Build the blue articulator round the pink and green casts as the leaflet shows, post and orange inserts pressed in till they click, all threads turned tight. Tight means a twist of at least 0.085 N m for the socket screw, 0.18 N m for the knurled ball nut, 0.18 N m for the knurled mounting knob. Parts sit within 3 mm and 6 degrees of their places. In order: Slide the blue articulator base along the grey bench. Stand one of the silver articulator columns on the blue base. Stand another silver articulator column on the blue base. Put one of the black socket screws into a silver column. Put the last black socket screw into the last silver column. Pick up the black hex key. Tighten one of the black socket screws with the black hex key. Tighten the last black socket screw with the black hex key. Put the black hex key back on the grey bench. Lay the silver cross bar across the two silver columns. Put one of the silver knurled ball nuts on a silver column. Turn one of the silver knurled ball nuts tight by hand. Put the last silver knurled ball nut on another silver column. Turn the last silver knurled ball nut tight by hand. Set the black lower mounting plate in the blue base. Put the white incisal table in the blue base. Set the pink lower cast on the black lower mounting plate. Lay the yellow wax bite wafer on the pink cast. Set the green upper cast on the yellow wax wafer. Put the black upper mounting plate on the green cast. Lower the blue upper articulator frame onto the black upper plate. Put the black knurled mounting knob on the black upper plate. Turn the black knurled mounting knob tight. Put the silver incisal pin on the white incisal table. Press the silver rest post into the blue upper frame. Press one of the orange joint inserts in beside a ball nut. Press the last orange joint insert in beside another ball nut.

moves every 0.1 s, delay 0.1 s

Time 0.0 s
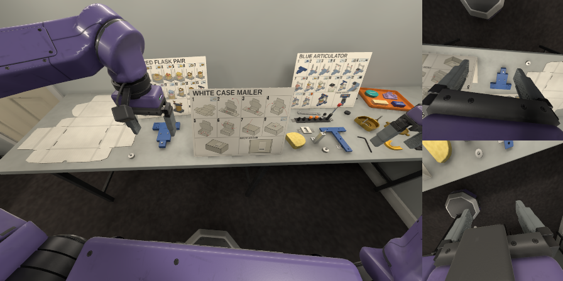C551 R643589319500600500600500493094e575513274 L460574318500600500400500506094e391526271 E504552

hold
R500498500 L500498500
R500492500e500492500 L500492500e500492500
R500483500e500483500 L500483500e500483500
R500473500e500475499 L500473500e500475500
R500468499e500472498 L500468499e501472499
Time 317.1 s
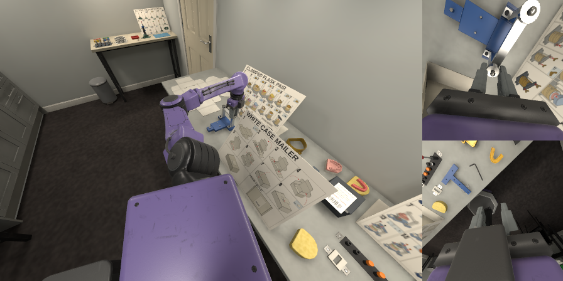C551 R610582157500600500496500400035e549558109 L532641408501600499582500557025e464587360 E576552

L498501502501571500500
L499501502501571500500e502510498
L499501502501571500500
L499501502500571500500
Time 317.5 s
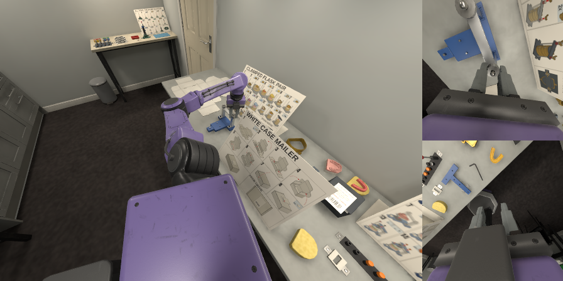C551 R610582157500600500496500400035e549558109 L532641408501600500597499477025e464591359 E576552

L499500502500571500500e503509498
L499500502500569500500
L499500502501558500500
L500500501501545500500e502508498
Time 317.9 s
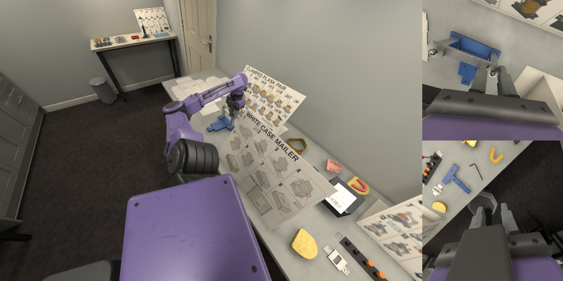C551 R610582157500600500496500400035e549559109 L532641408500600500552500415025e465594358 E576552

L500500501500527500500
hold
hold
hold
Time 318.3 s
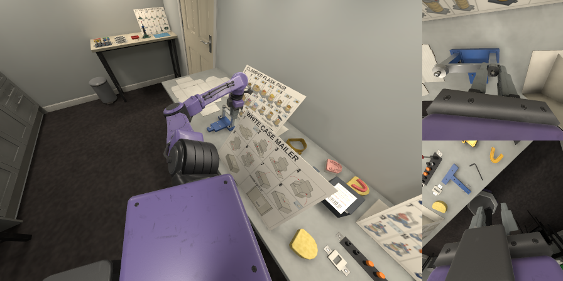C551 R610582157500600500496500400035e549559109 L532641409500600500530500405025e466595358 E576552

hold
L500500501500489500510
L500500501500476500500
L500500500500457500500e498495501
L499500500500443500500
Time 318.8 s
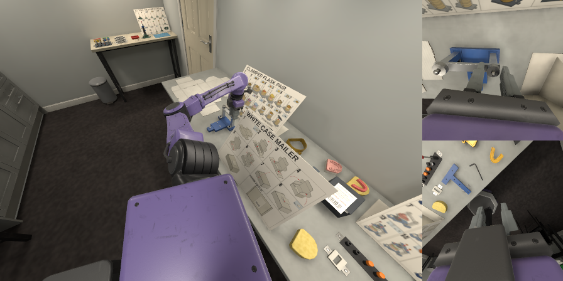C551 R610582157501600500496500400035e549559108 L532641409500600500545500410035e465594358 E576552

L500499499500433500500
L500499500500430500500e497490502
L500500500500429500500
L500500500500429500500
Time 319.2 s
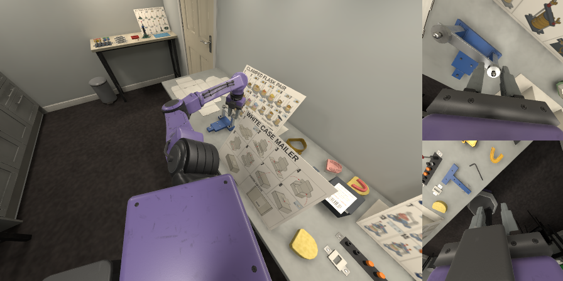C551 R610582157500600500496500400035e549558108 L532641409500600500590500456035e465591359 E576552

L500500500500429500500e498493501
L500500500500429500500
L500500500500429500500
L500500500500429500500
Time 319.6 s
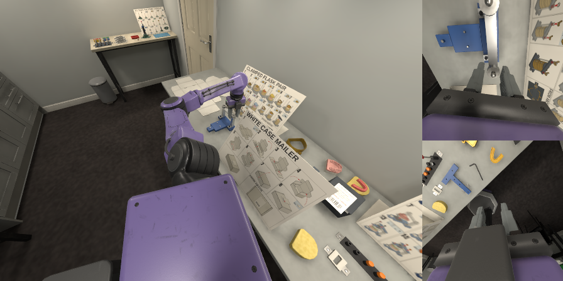C551 R610582157501600500496500400035e549558108 L532641409500600500593500537035e464589359 E576552

L500499500500430500500e499494501
L500500500499430500500
L500500500499429500500
L500500500499429500500
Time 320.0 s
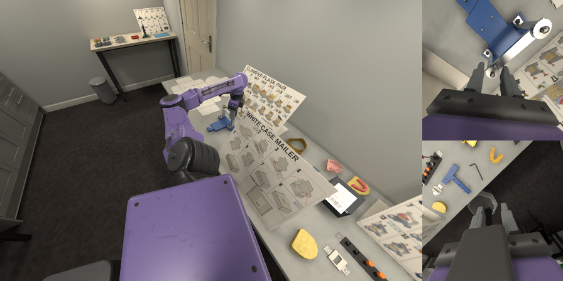C551 R610582157500600500496500400035e549558108 L532641409500600500527500596035e464585360 E576552

L500500500500429501500e501496501
L500499500500429501500
L500500500500429500500
L500500500500429500500
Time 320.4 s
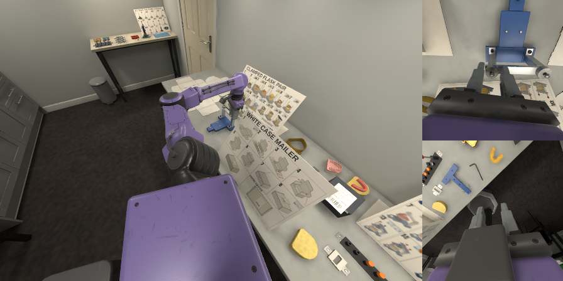C551 R610582157501600500496500400035e549558108 L532641409500600500447500585035e464584360 E576552

L500500499500429500500
L500499499500429500500
L500500500500429500500
L500500500500429500500
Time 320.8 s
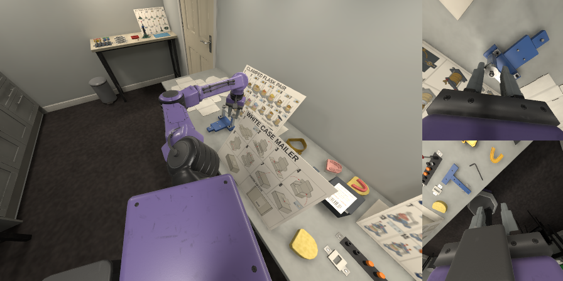C551 R610582157500600500496500400035e549558108 L532641409500600500404500528035e464582360 E576552

L500500500500429500500e500500500
L500500500500431500500
L500500500500442500500
L500500500500455500500
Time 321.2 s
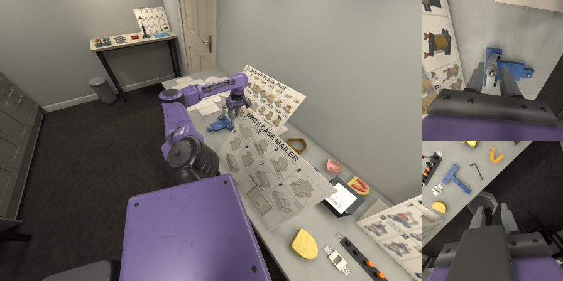C551 R610582157500600500496500400035e549558108 L532641409500600500420500440035e464581360 E576552

L500500500500473500500
L500499500500489500465
L499499500500508500500
L499500500500525500500
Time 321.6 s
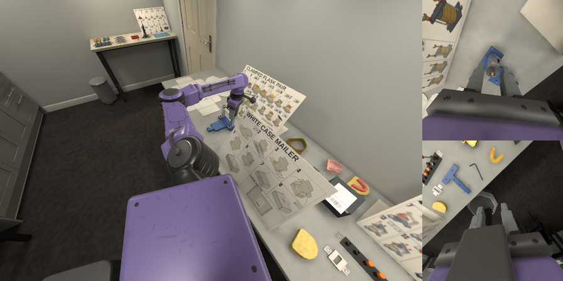C551 R610582157501600500496500400035e549558108 L532641409500600500442500419025e464581360 E576552

L499500500500545500500
L499500500500561500500
L499500500500572500500
L499500500500576500500
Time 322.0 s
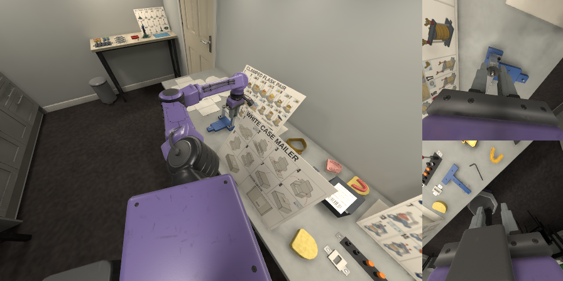C551 R610582157500600500496500400035e549558108 L532641409500600500409500459025e463581360 E576552

L499500499500577500500
L499500499500577500500e500507499
L498500499500577500500
L498500500500577500500
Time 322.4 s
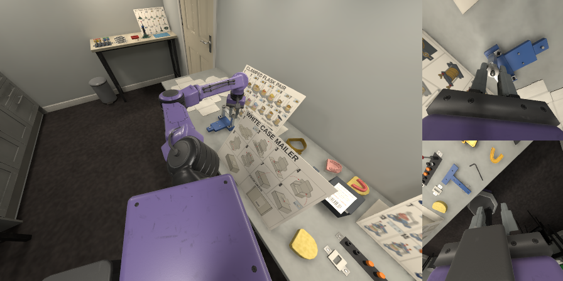C551 R610582157500600500496500400035e549558108 L532641409500600500406500534025e463582360 E576552

L498500500500577500500
L498500500500577500500
L498500500500577500500e501508499
L498500501500577500500
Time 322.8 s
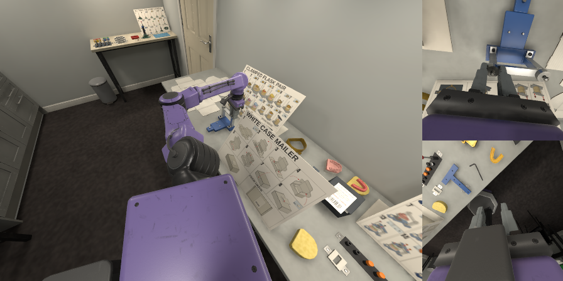C551 R610582157500600500496500400035e549558109 L532641409501600500479500598025e463585360 E576552

L498501501500578501500
L498501501500575501500
L498501501501564501500e501507499
L498501501500549500500
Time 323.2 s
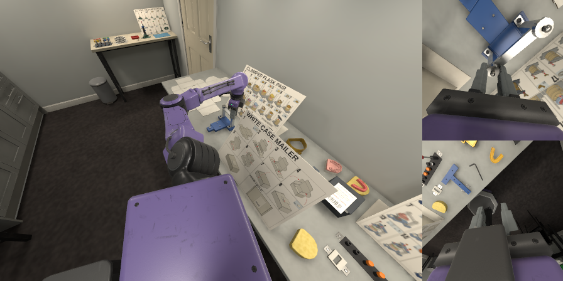C551 R610582157500600500496500400035e549558109 L532641409500600500562500578025e464587360 E576552

L499501502500530500500
hold
hold
hold
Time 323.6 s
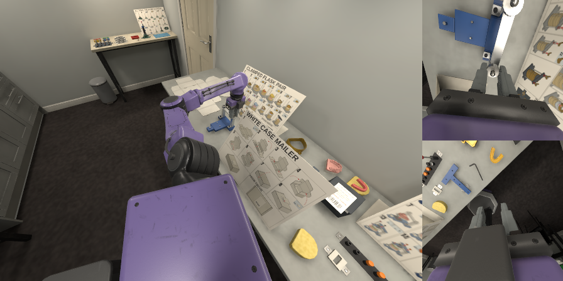C551 R610582157500600500496500400035e549558109 L532641408501600499585500553025e464588360 E576552

hold
L499501502501509501500
L498501502501518501500
L498500502500525500500
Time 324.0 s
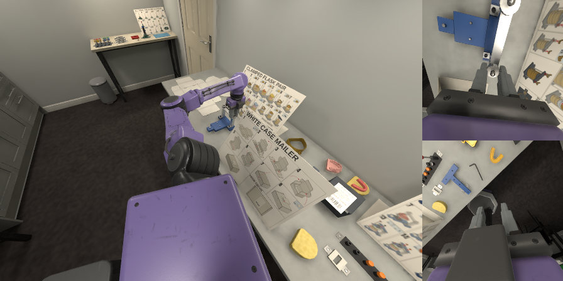C551 R610582157500600500496500400035e549558109 L532641408500600500588500548025e464588360 E576552

L498500502500526500500
L499500502500527500500
L499501501501527501500e502506499
L499501501501527501500
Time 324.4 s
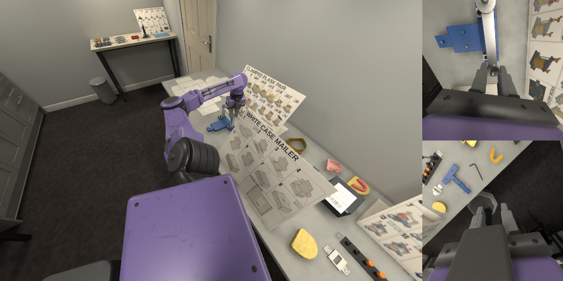C551 R610582157500600500496500400035e549558109 L532641409501600499599500515025e464589359 E576552

L499501501501527501500
L499500502500527500500
L499500502500528500500
L499500502500528500500
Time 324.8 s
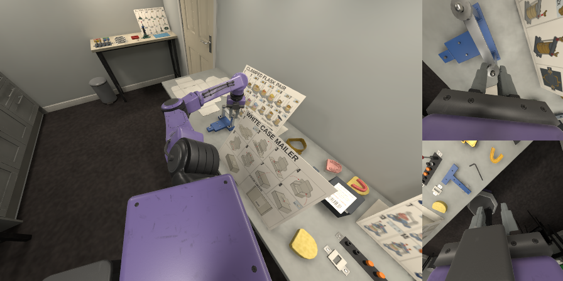C551 R610582157500600500496500400035e549559109 L532641409500600500599500484025e464590359 E576552

L500501500500493500500
hold
hold
L499500500
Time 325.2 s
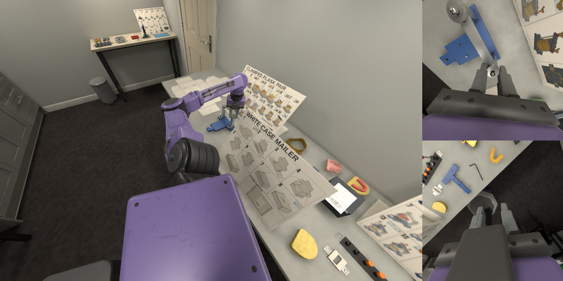C551 R610582157500600500496500400035e549558108 L532641408500600500599500488024e464590359 E576552

hold
L499500501500502500500
L499499501500507500500e501504499
L499498502501510501500
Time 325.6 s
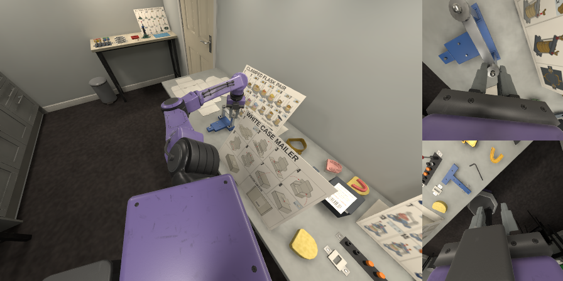C551 R610582157500600500496500400035e549558109 L532641408500600500599500488024e464590359 E576552

hold
L500498502501505500500
hold
hold
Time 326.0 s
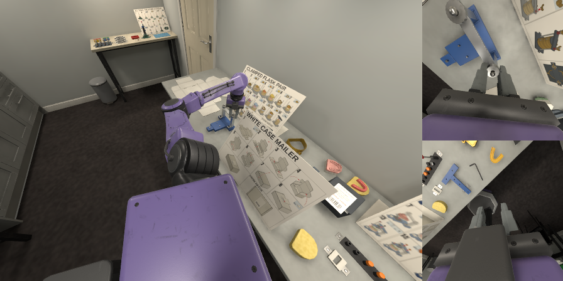C551 R610582157500600500496500400035e549559108 L532641408500600500598500481024e464591359 E576552

hold
L500499501500501500511
hold
hold
hold
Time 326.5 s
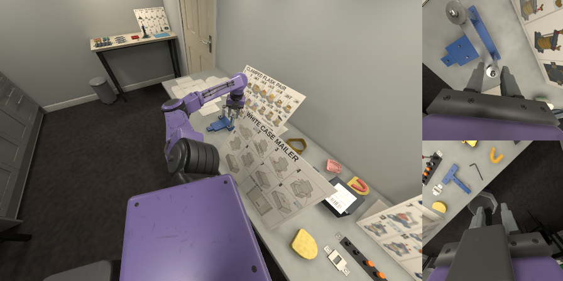C551 R610582157501600500496500400035e549559108 L532641409500600500598500481035e465591359 E576552

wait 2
E496500
E483500
E461500
E433500
